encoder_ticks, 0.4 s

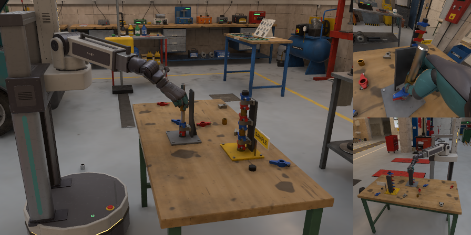R joints 46 82 49 23 -43 3, 558 -404 164, 33 25 -91, 62 -79 1, 19, tips 16 31 121, 24 65 123, 6 65 122, -8 29 64, -17 31 56. Torso joints 677. Base. Camera 199 -1811 637, 22 91 -34, 97 -23 0
2569,2975,49,2308,1563,2078,19,16,31,121,24,65,123,6,65,122,-8,29,64,-17,31,56,677,0,0,2048

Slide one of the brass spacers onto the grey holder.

2570,2910,60,2339,1623,2037,4,17,50,114,23,55,121,6,56,118,-8,28,63,-17,31,57,677,0,0,2048
